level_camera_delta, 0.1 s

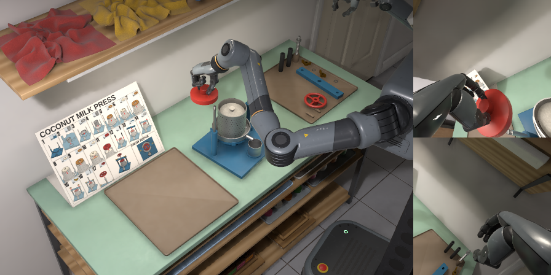R 536 1074 1812, -28 94 20, -76 -34 56, 27, tips 17 25 123, 25 68 124, 6 68 125, -13 40 66. L -14 1127 1380, -8 99 -7, 87 4 -49, 13, tips 16 -25 123, 25 -65 124, 6 -45 63, -13 -42 57. Base. Camera 2236, 0 70 71, 100 0 0

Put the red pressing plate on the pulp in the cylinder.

R501500500500500500501t500499500i500500500r500500500 L549499529500503499487t505485497i499515495m500501501r500500499 B500500500
